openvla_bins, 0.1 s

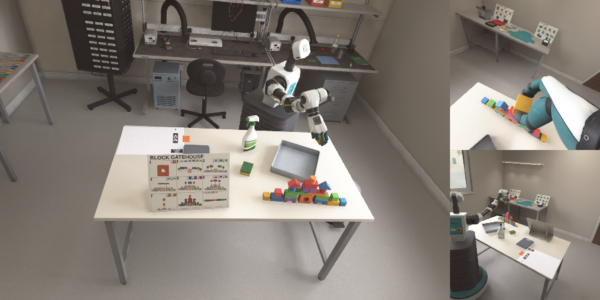R 487 -49 1483, 25 72 65, 12 64 -76, 30, tips 15 22 125, 24 66 126, 6 68 125, -11 43 56, -22 42 51. Base. Camera 1256, 10 -77 -63

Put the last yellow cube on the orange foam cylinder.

128 131 129 128 128 128 42 128 128 128 128 128 128 128 128 128 128 128 128 128 128 128 128 128 128
